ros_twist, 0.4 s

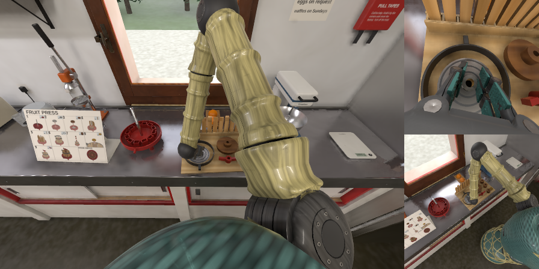R 569 -410 44, 34 -54 -77, -85 -53 0, 29. Base. Head -40 45. Camera 113 -53 753, 54 -45 -71, -64 -77 0

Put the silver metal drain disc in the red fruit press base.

twist: {linear: {x: 0.015, y: 0.008, z: 0.109}, angular: {x: 0.00, y: -0.01, z: 0.00}}
gripper: {position: 0.000}
cmd_vel: {linear: {x: 0.000, y: 0.000}, angular: {z: 0.000}}
head: {pan: 0.00, tilt: 0.00}
